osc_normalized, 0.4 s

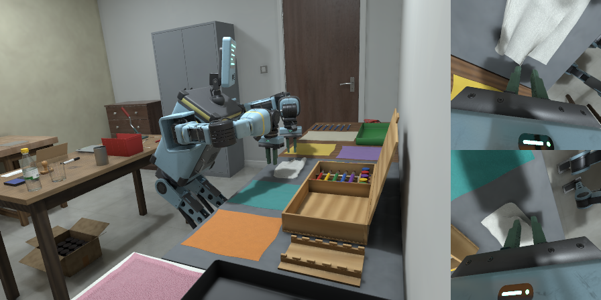R 468 -114 63, -1 0 -100, -97 23 0, 22. L 503 105 61, 1 1 -100, -97 -24 -1, 22. Base. Camera 928 -1428 495, -46 85 -25, 89 45 -9

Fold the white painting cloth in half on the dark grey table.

[0.036, 0.025, -0.020, 0.000, 0.000, 0.000, 0.60, 0.022, -0.001, -0.034, 0.000, 0.000, 0.000, 0.60, 0.000, 0.000, 0.000]
